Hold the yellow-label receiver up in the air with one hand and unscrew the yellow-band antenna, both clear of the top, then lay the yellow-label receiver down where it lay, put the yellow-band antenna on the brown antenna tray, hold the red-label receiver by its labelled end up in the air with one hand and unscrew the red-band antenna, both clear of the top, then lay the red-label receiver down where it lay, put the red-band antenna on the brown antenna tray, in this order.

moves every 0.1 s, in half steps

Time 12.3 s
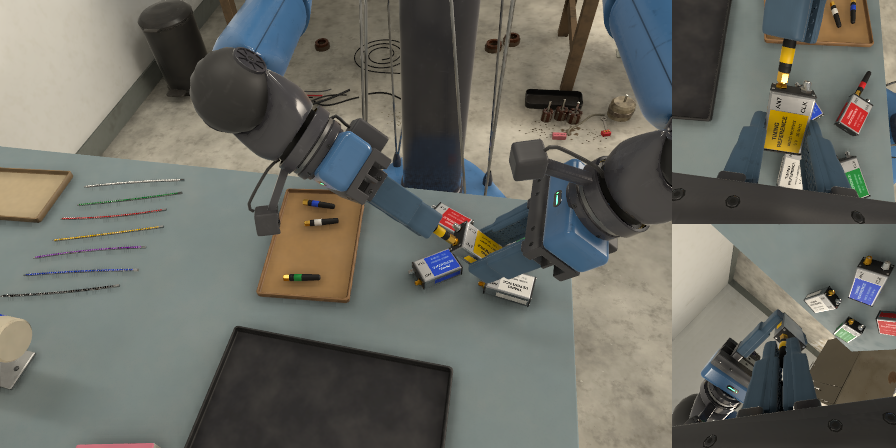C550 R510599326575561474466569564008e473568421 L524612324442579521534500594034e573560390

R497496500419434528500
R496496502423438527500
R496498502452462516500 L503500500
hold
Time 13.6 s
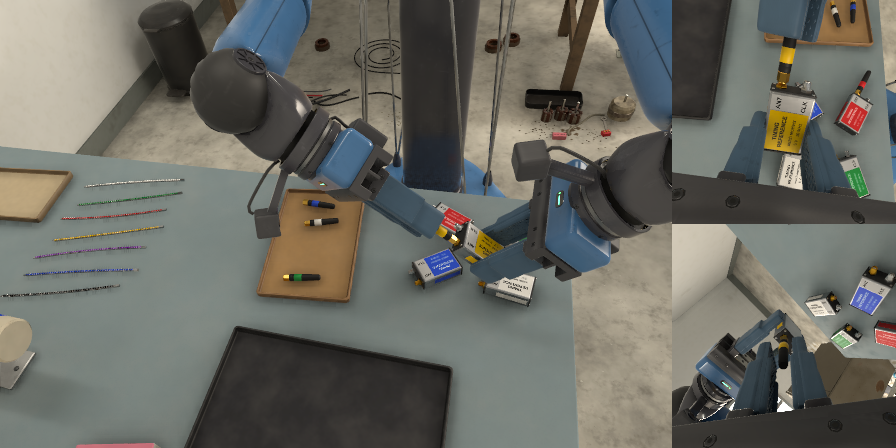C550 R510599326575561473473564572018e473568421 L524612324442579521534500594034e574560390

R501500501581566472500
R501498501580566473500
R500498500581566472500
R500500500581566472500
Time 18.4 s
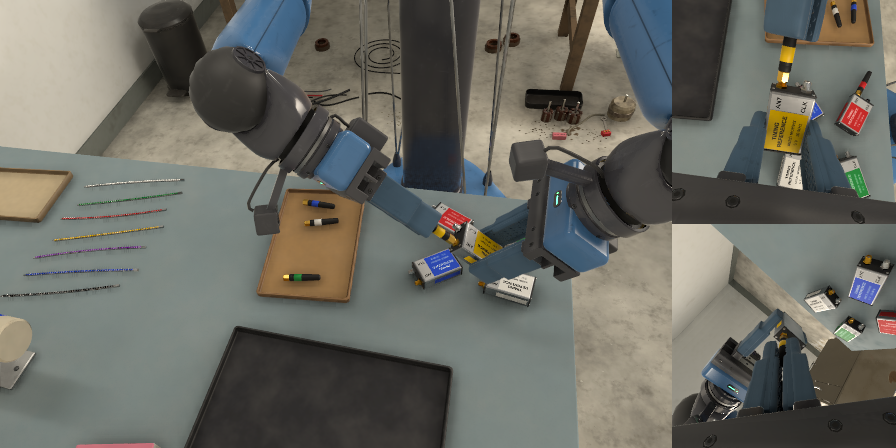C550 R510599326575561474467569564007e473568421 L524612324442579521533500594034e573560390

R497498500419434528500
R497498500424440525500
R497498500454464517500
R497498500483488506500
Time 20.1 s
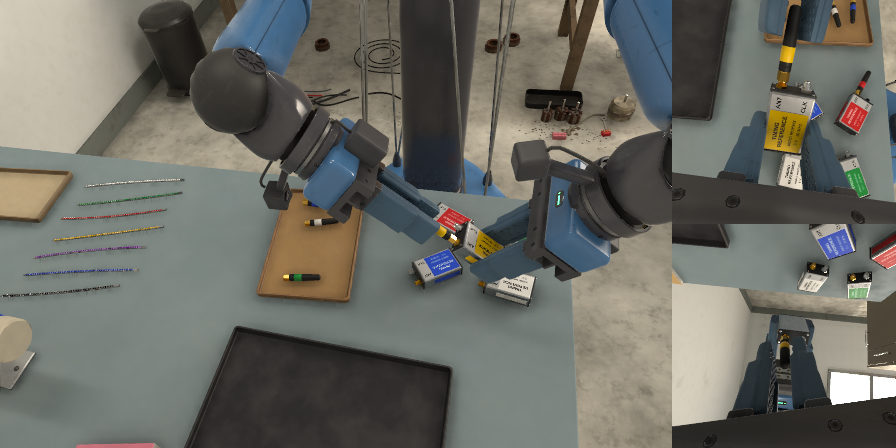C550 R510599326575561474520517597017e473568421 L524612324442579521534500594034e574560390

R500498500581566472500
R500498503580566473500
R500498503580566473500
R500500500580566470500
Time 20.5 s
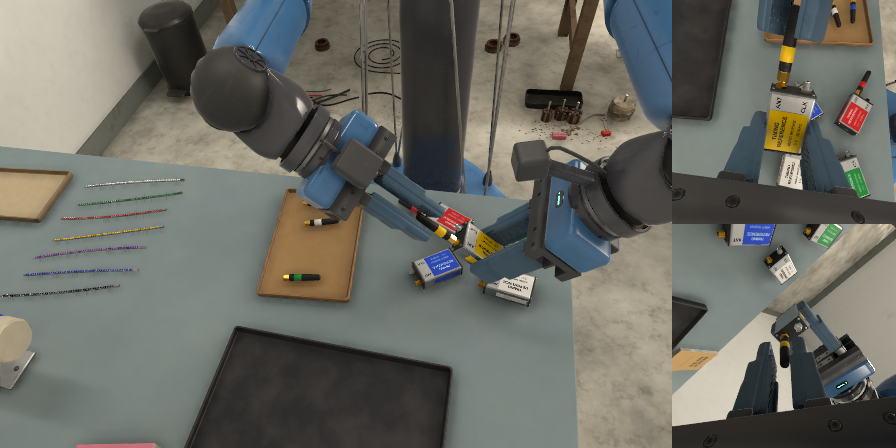C550 R510599326574561474561454565017e473568421 L524612324442579521534500594034e574560390

R500500500580566470500
R500500500581566472500
R500500500581566472500
R500500500581566472500
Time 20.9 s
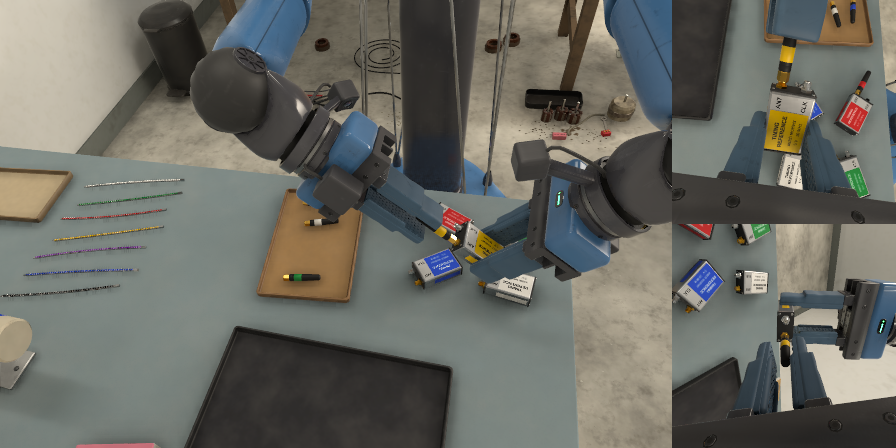C550 R510599326575561474561421491017e473568421 L524612324442579521534500594034e574560390

R501498501581566472500
R501498501581566472500
R500500500580566470500
R500500500580566470500
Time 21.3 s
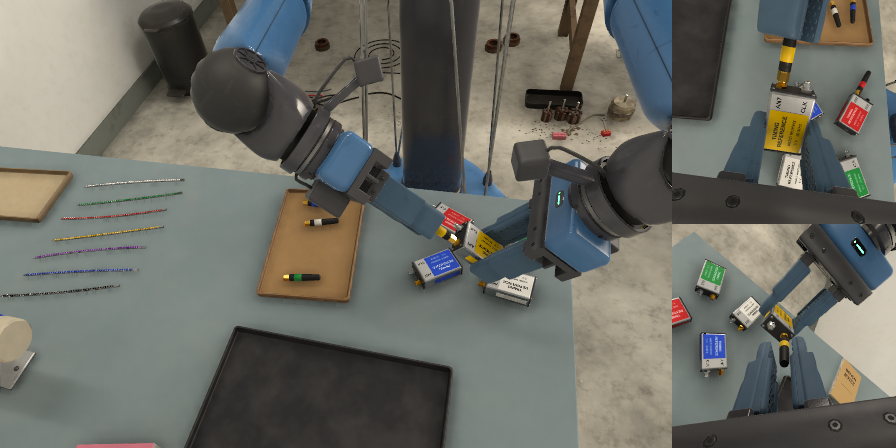C550 R510599326575561474521440423017e473568421 L524612324442579521534500594034e574560390

R499498501581566472500
R499498501581566472500
R500500500580566473500
R500500500580566473483
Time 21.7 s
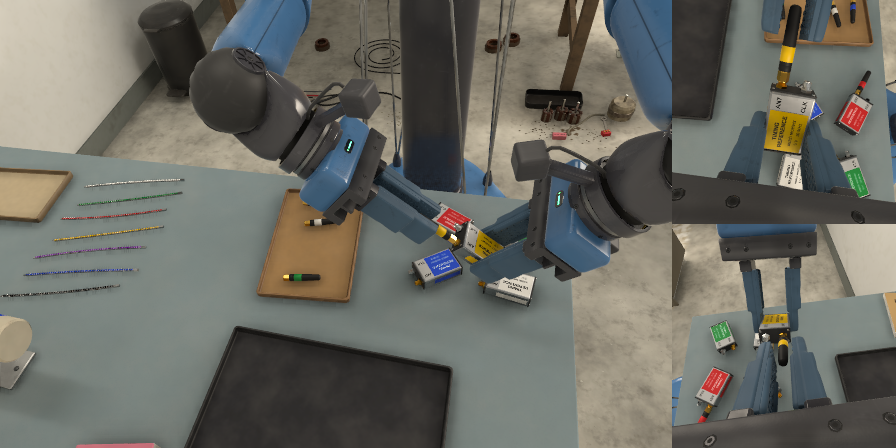C550 R510599326575561474468499405017e473568421 L524612324442579521534500594034e574560390

R500498500581566472500
R500498500574562473500
R500500500542536484500
R501500501504504498500
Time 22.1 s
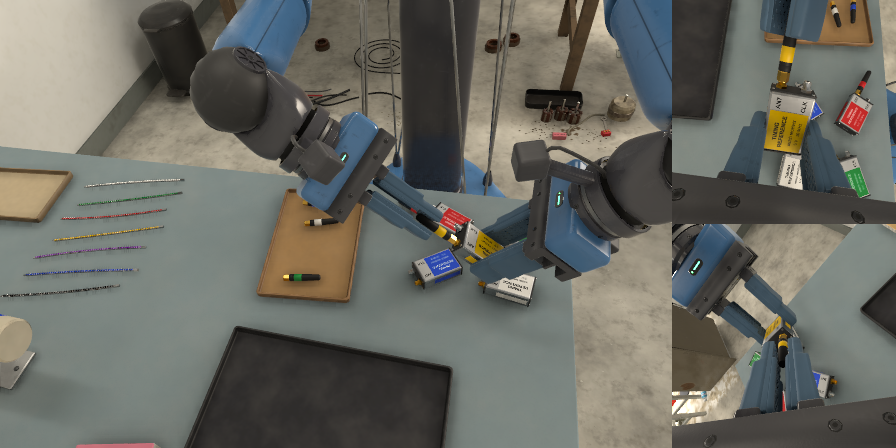C550 R510599326575561473439548437008e473568421 L524612324442579521533500594034e573560390

R499500501465472514500
R500500500434446524500
R500500500422436528500
R500500500419434528500
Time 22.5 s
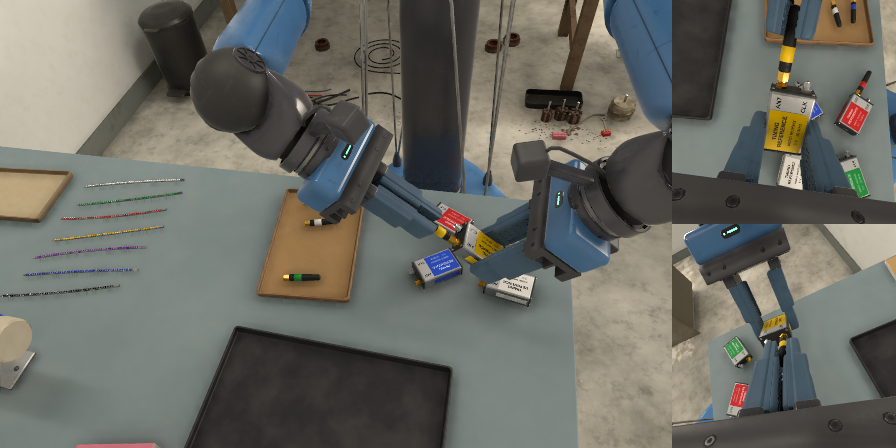C550 R510599326575561473462507408007e473568421 L524612324442579521533500594034e573560390

R500500500419434528500
R500500500419434528500
R500500500420434530500
R500500500420434530500
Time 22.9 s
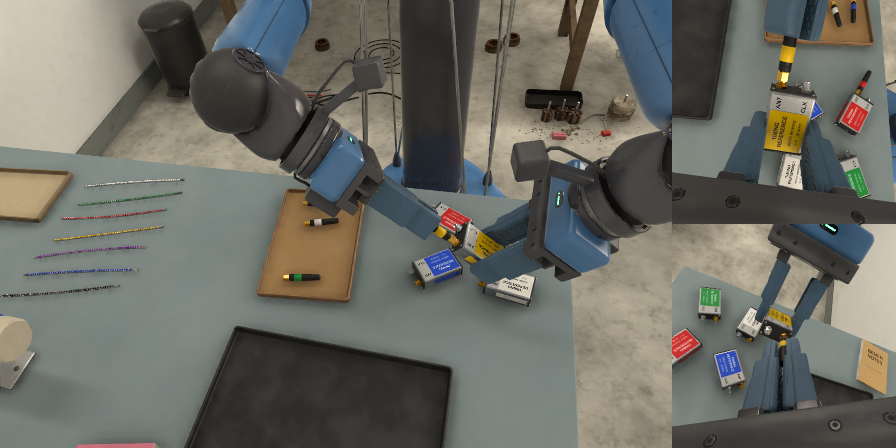C550 R510599326575561474515446417007e473568421 L524612324442579521533500594034e573560390

R500500500418434530500
R500500500419434528500
R500500500419434528500
R500500500419436528500
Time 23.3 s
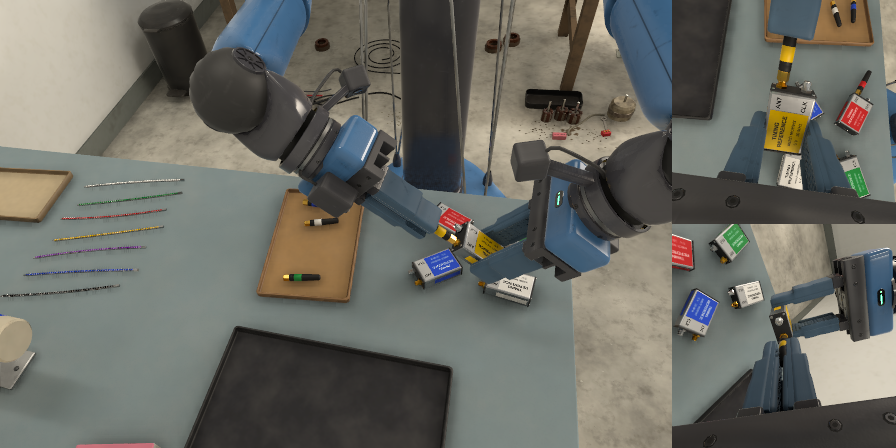C550 R510599326575561474558421481007e473568421 L524612324442579521533500594034e573560390

R500500500419436528500
R500500500419434528500
R500500500419434528500
R500500500419434528500
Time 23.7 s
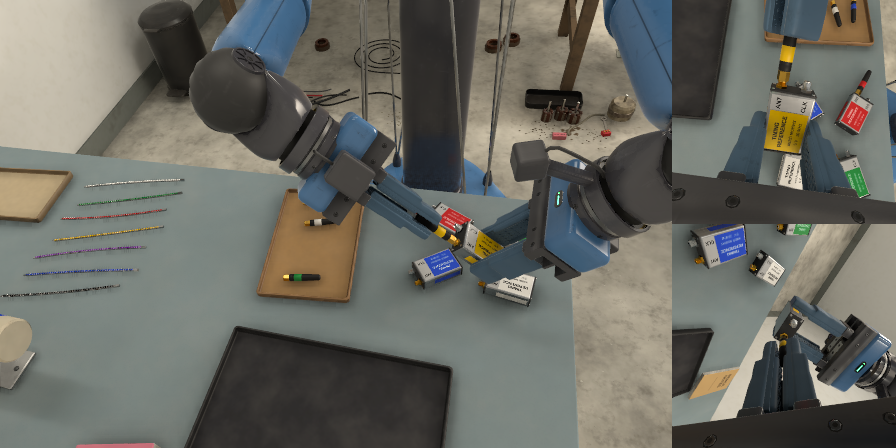C550 R510599326575561474563447557007e473568421 L524612324442579521533500594034e573560390

R500500500419434528500
R500500500419436528500
R500498500419436528500
R499498501418434530500
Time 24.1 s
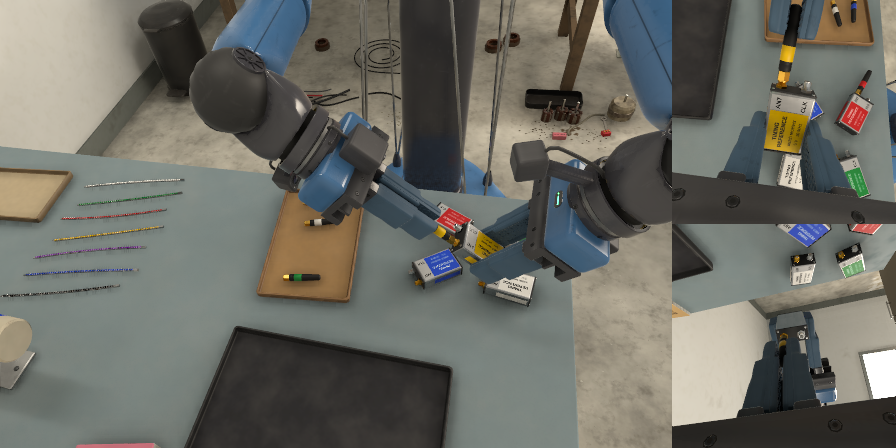C550 R510599326575561474527508596007e473568421 L524612324442579521533500594034e573560390

R499498501419434528500
R497498500419434528500
R497498500419434528500
R497498500419434528500
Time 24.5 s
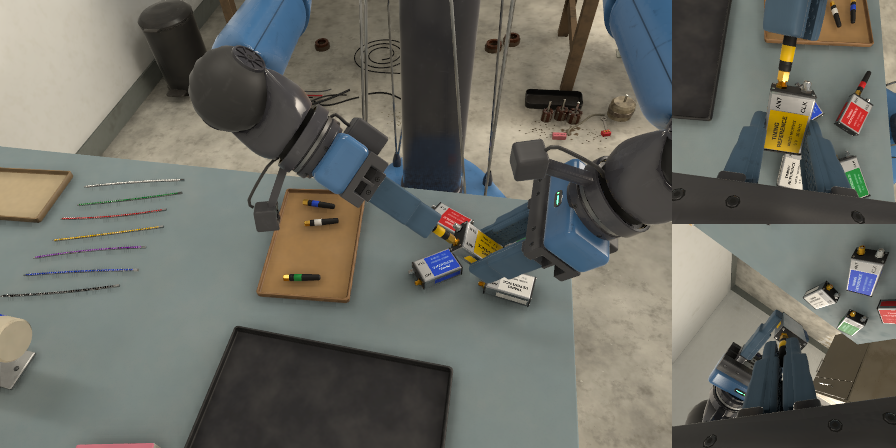C550 R510599326575561474473564572007e473568421 L524612324442579521534500594034e573560390

R497498500419434528500
R497498500424440525500
R497498500452464516500
R497498500485488505500
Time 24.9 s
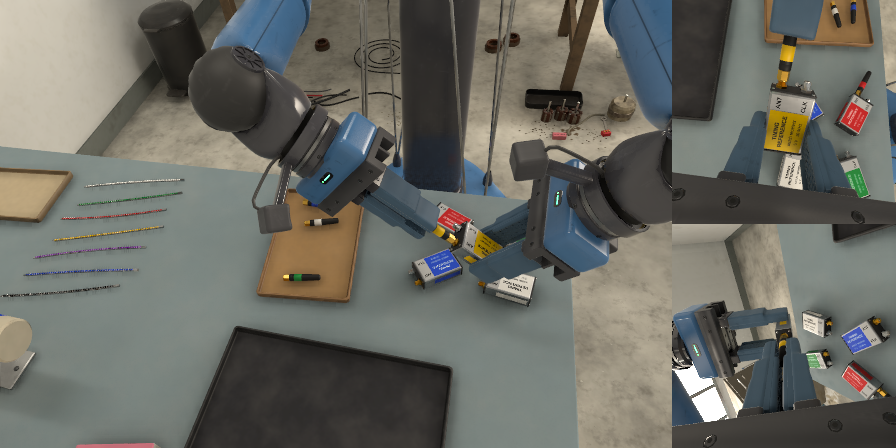C550 R510599326575561473441579515007e473568421 L524612324442579521534500594034e573560390

hold
hold
R500500500503504500510
R501500501511510497500
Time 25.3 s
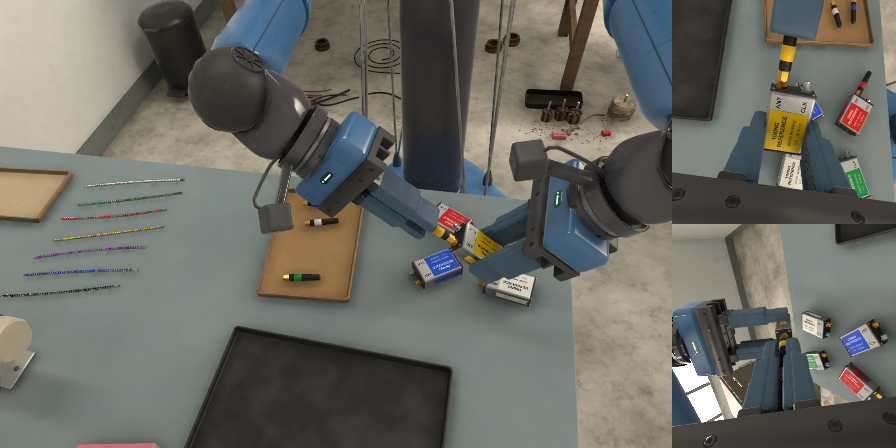C550 R510599326575561474440579515007e473568421 L524612324442579521533500594034e573560390

R500500500538532486500
R500500500567556475500
R500500500578564472500
R501500501581566472500
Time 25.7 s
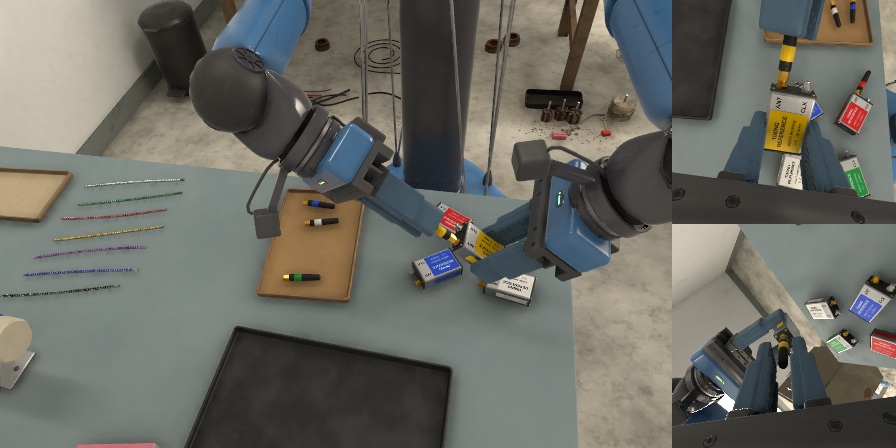C550 R510599326575561473467569565017e473568421 L524612324442579521534500594034e574560390

R501500501581566472500
R500500500581566472500
R500498500581566472500
R500498500581566472500
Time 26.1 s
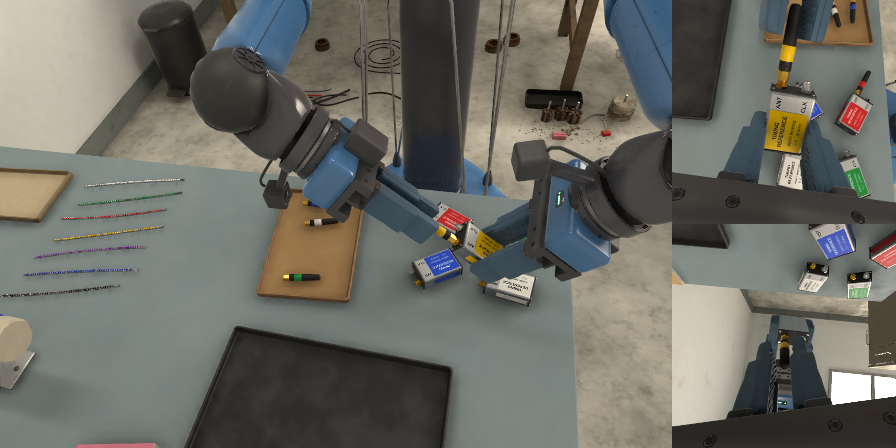C550 R510599326575561473521516596017e473568421 L524612324442579521534500594034e574560390

R500500500581566472500
R500500500581566472500
R500498500580566470500
R501498501580566470500
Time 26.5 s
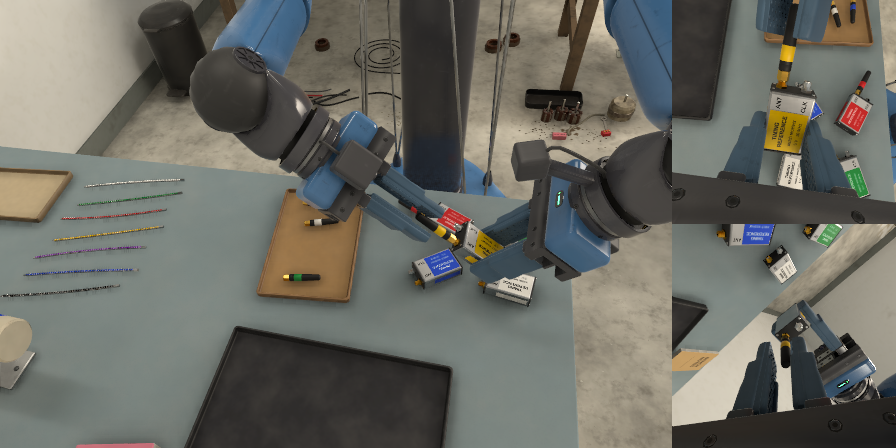C550 R510599326575561473561454564017e473568421 L524612324442579521534500594034e574560390

R500500503581566472500
R500500500581566472500
R500500500581566472500
R500498500581566472500
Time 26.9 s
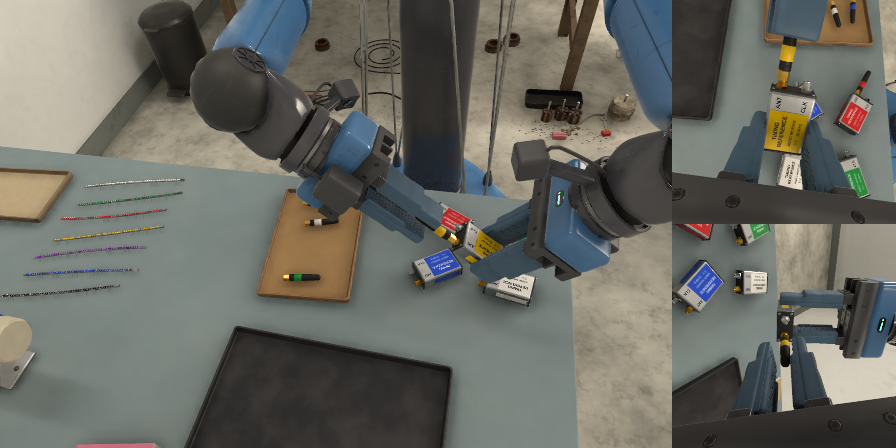C550 R510599326574561473561421490017e473568421 L524612324442579521534500594034e574560390

R500498500578566472500
R500500500578566472500
R500500503581566472500
R499498501581566472500
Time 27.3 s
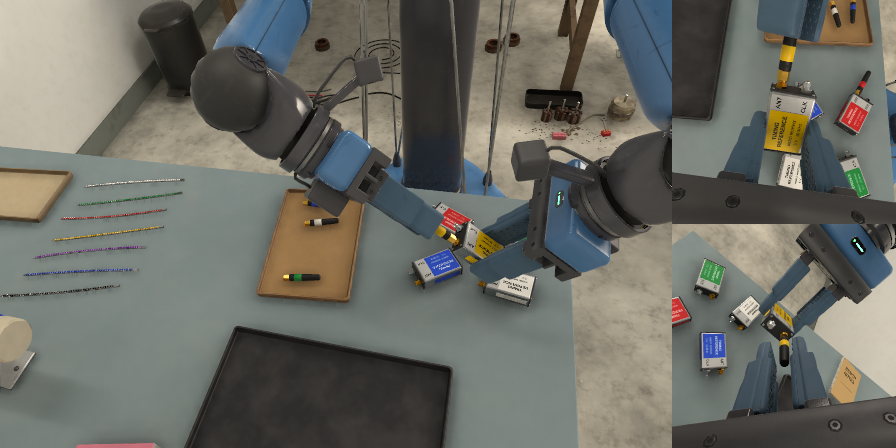C550 R510599326574561473521441422017e473568421 L524612324442579521534500594034e574560390

R500498500580566470500
R500500500580566470500
R500500500581566472500
R500500500581566472483
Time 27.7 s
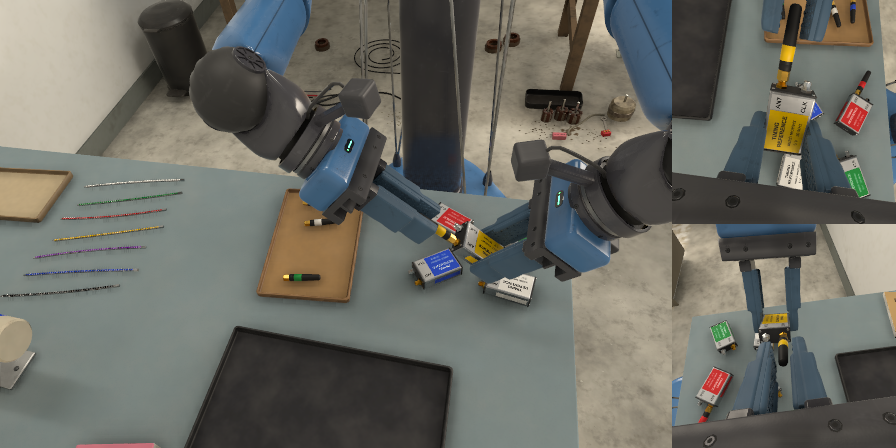C550 R510599326575561474467499405017e473568421 L524612324442579521534500594034e574560390

R501500501580566470500
R501498501574562473500
R500498500543536486500
R499498499504504498500
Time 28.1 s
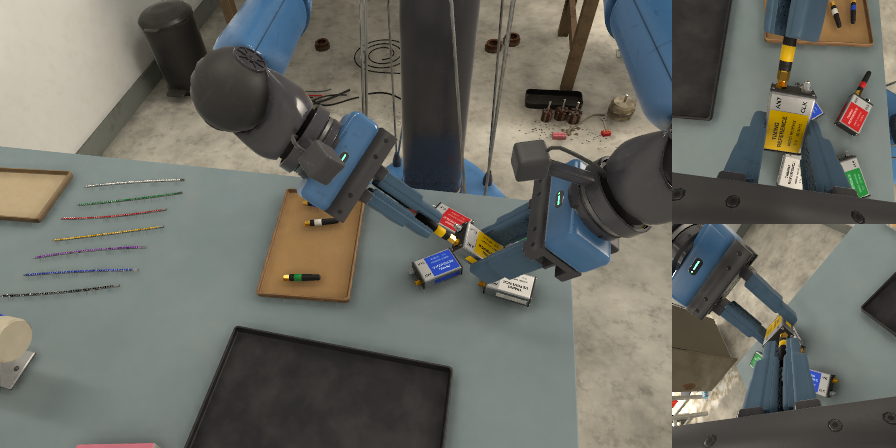C550 R510599326575561474438548438007e473568421 L524612324442579521533500594034e573560390

R500500500464470513500
R500500500432446524500
R500498500420436527500
R500498500419434528500
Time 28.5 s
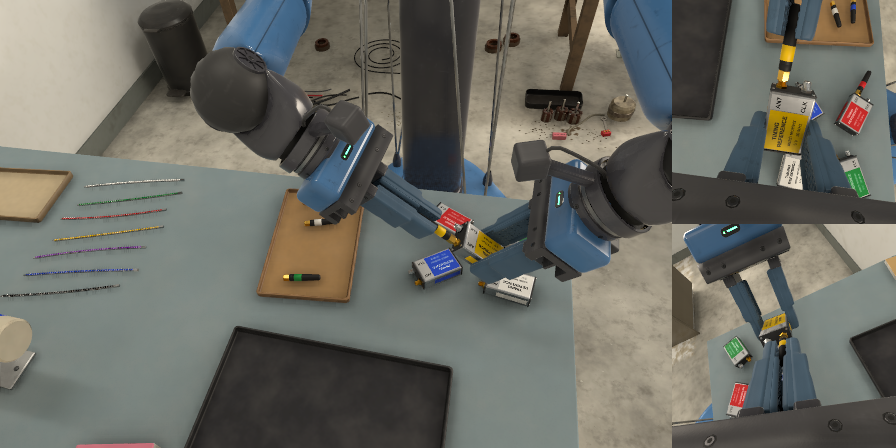C550 R510599326575561474462507408007e473568421 L524612324442579521534500594034e574560390

R500498500419434528500
R500500500419434528500
R500500500419434528500
R499498501419434528500
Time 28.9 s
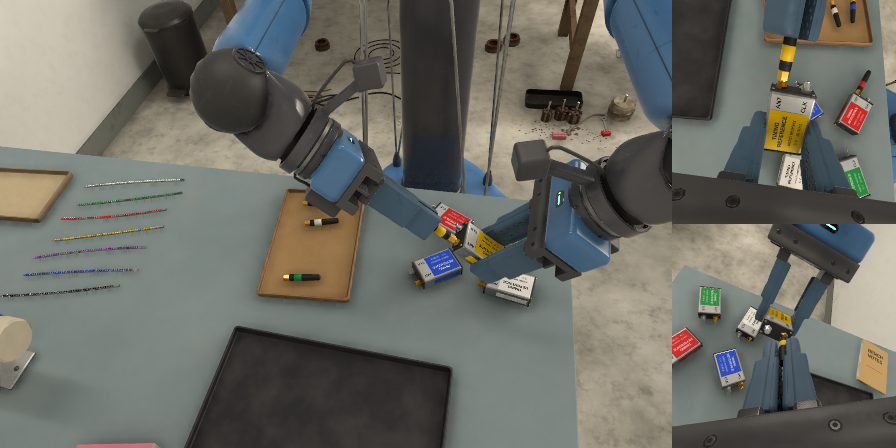C550 R510599326575561474515446417007e473568421 L524612324442579521534500594034e574560390

R499498501419434528500
R500500500419434528500
R500500500419434528500
R499498501419434528500
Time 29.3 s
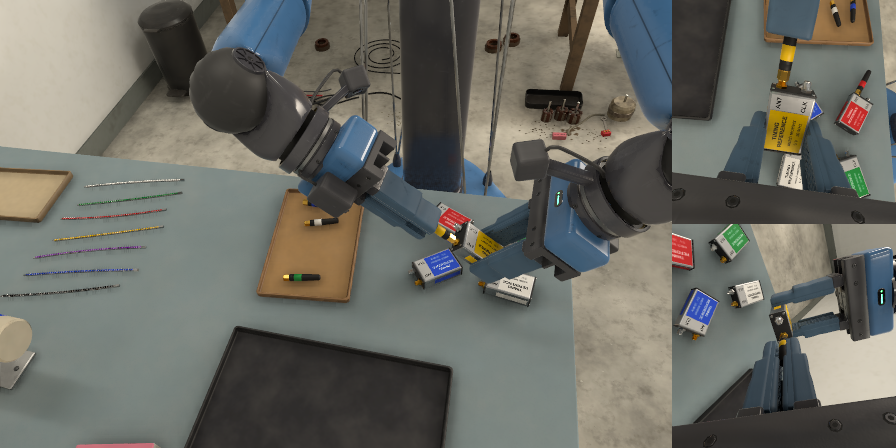C550 R510599326575561474558421481007e473568421 L524612324442579521534500594034e573560390

R499498501419436528500
R500500500419436528500
R500500500419434528500
R499500501419434528500
